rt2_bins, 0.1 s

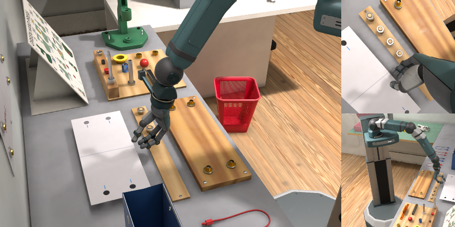R 464 514 43, 39 66 -65, -29 -58 -76, 17, tips 15 31 124, 24 63 125, 6 63 125. Base. Camera -135 1216 811, 46 -66 -59, -82 -57 0

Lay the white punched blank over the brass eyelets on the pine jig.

0 128 128 127 128 129 128 211 128 128 128 128 128 128 128 128 128 128 128 128
